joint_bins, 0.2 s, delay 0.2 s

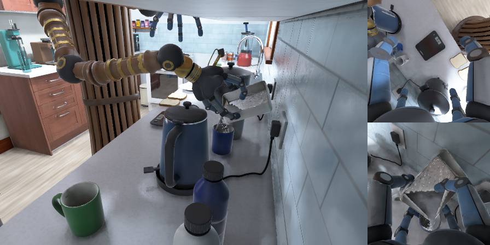R joints -3 51 -47 67 64 -55 89, 808 315 185, 22 80 -56, 73 -51 -45, 105, tips 0 -62 178, 32 0 171, 1 63 179, -62 0 179. L joints -62 100 67 147 -101 -100 -33, 442 246 402, 23 -13 -96, -60 -80 -3, 195, tips 0 110 179, 110 0 179, 0 -110 179, -110 0 179. Torso joints 471. Camera 1360 -172 434, -81 41 -43, 45 90 1

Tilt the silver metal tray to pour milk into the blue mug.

129 126 128 131 126 131 130 118 128 127 128 128 128 128 128 128 128 127 128 128 128 128 128 128 128 128 128 255 128 128 128 128 128 128 128 128 128 128 128 128 128
